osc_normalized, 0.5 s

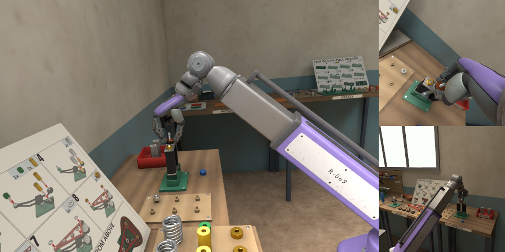R 554 -308 967, 0 0 -100, 96 -29 0, 19, tips 15 28 122, 24 60 122, 6 64 123, -8 29 64, -17 31 56. Base. Camera 632 365 1181, -20 -94 -26, -97 23 -9

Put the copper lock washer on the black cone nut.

[0.000, 0.000, 0.000, 0.000, 0.000, 0.000, 0.34, 0.000, -0.050, 0.004, 0.001, 0.055, 0.010, 0.000, 0.045, 0.003, 0.001, -0.002, 0.027, -0.004, -0.007, 0.022, 0.000, 0.000, 0.000]
